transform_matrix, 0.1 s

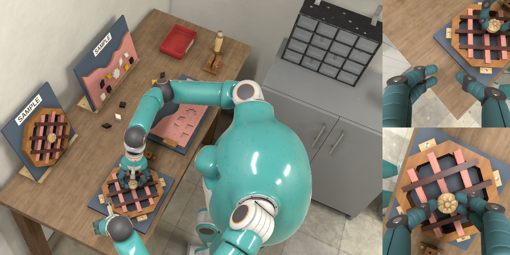R 403 24 77, -2 17 -99, 99 13 0, 28, tips 0 -23 145, 12 22 146, -12 23 146. L 454 204 122, 22 -44 -87, -91 -42 -1, 30, tips 0 25 146, 12 -23 146, -12 -23 146. Base. Camera 311 788 1462, -6 -60 -80, -99 -7 12
right matrix: -0.125 0.992 -0.020 0.403 0.977 0.126 0.171 0.024 0.172 0.001 -0.985 0.077; gripper: 0.028; thumb: 0.000 -0.023 0.145; index: 0.012 0.022 0.146; middle: -0.012 0.023 0.146
left matrix: 0.362 -0.906 0.218 0.454 -0.791 -0.423 -0.442 0.204 0.492 -0.013 -0.870 0.122; gripper: 0.030; thumb: 0.000 0.025 0.146; index: 0.012 -0.023 0.146; middle: -0.012 -0.023 0.146
base: 0.000 0.000 0.000

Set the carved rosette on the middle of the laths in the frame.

right matrix: -0.125 0.992 -0.022 0.403 0.977 0.127 0.170 0.025 0.171 0.000 -0.985 0.076; gripper: 0.014; thumb: 0.000 -0.015 0.143; index: 0.012 0.017 0.145; middle: -0.012 0.017 0.145
left matrix: 0.362 -0.906 0.218 0.454 -0.791 -0.423 -0.442 0.204 0.493 -0.013 -0.870 0.122; middle: -0.012 -0.023 0.147
